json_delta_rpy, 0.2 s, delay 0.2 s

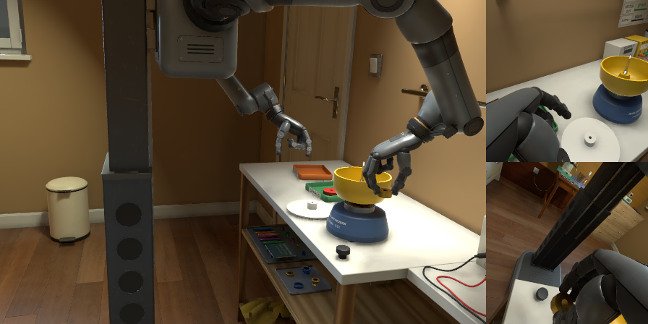R 463 -233 945, 0 0 -100, -91 42 0, 23, tips 16 27 124, 25 67 124, 6 66 124, -13 42 57. L 388 191 929, -16 -52 -84, -98 18 7, 51, tips 17 0 124, 28 -92 125, 6 -44 75, -13 -41 66. Base. Camera -82 -1092 1248, 23 94 -25, 97 -22 3

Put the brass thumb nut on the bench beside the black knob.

{"right": {"position": {"x": -0.3, "y": -3.7, "z": -42.5}, "rotation": {"roll": -0.1, "pitch": 0.2, "yaw": -18.6}, "grip": 0.08}}
